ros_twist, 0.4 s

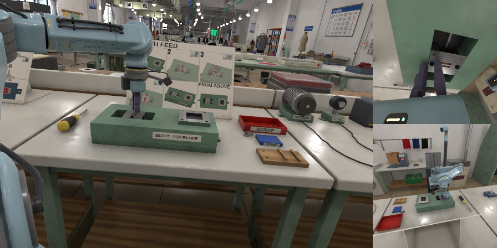R 612 -22 78, -1 -1 -100, -90 -43 1, 15. Base. Camera -56 -173 298, 93 -1 -36, 3 -100 8

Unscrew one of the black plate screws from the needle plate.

twist: {linear: {x: 0.002, y: -0.003, z: -0.001}, angular: {x: 0.00, y: 0.00, z: 0.70}}
gripper: {position: 0.000}
cmd_vel: {linear: {x: 0.000, y: 0.000}, angular: {z: 0.000}}
